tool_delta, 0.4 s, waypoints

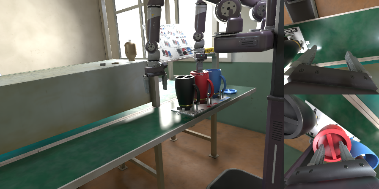R 354 225 1303, 0 100 0, 9 0 100, 47. L 52 252 1042, 0 100 0, -94 0 -34, 94. Base. Camera 1197, -2 25 97, 100 9 0

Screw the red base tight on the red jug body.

R500500492499500495501 L500500500 B500500500
